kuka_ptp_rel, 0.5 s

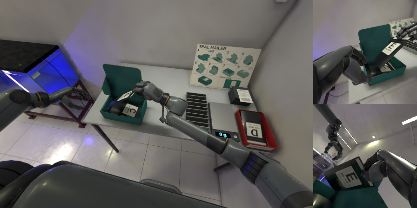R joints 36 21 -65 87 9 22 25, 506 212 1022, 28 86 -42, -1 44 90, 0, tips 17 42 122, 24 55 124, 6 52 124, -13 49 121. L joints -50 60 38 124 104 -42 -4, 395 442 1003, 18 -49 -85, -98 -5 -18, 40, tips 17 -19 123, 26 -75 125, 6 -75 124, -15 -75 121. Torso joints 716. Base. Camera 123 18 1463, 59 14 -79, 23 -97 0

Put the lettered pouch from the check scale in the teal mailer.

R: PTP_REL {A1 -0.92, A2 -12.18, A3 -1.86, A4 -21.31, A5 1.88, A6 10.72, A7 -7.93}
L: PTP_REL {A1 0.03, A2 -0.06, A3 0.02, A4 -0.08, A5 0.09, A6 -0.08, A7 -0.13}
L: GRIP(40.1)
